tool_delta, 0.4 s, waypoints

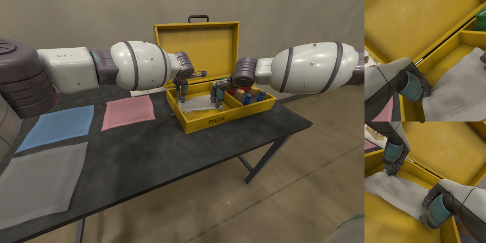R 190 393 596, -1 100 6, -19 -7 98, 26, tips 21 35 153, 30 81 155, 6 81 155. L -3 393 636, 1 100 0, 20 0 -98, 0, tips 22 -47 154, 31 -66 156, 6 -66 151. Base. Head -22 42. Camera 434, 0 67 74, 100 0 0

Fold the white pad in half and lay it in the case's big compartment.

R500498505500500502501t500500500i500500500m500501499 L500500500t503464484i497528487m500503499 B500500500 E500500
